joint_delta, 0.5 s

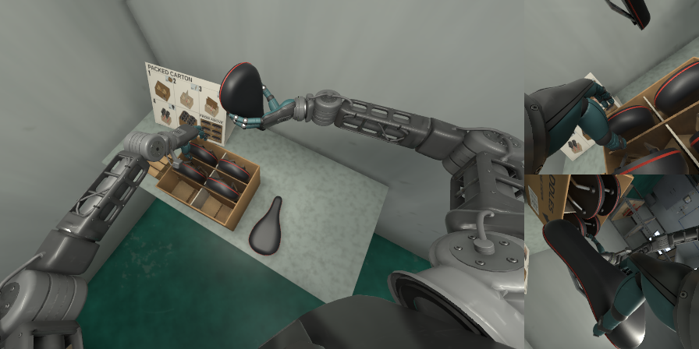R joints 33 67 -49 108 -16 25 -28, 583 -196 456, 90 41 16, -35 89 -30, 96, tips 15 -14 122, 22 109 123, 5 110 124, -12 110 121. L joints 67 22 -81 70 77 -40 -15, 646 -3 270, 10 -5 -99, -53 84 -9, 74, tips 15 -2 125, 24 -91 126, 7 -91 125, -10 -40 65. Torso joints 457. Base. Head -30 68. Camera 209 -29 896, 32 -19 -93, -50 -86 0

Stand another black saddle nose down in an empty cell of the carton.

R500499500499500501500497t495533502i498472506m500485501r501482504 L575516514597430414745501t500500500i500500500m500500500r500500501 T501 B500500500 E499500
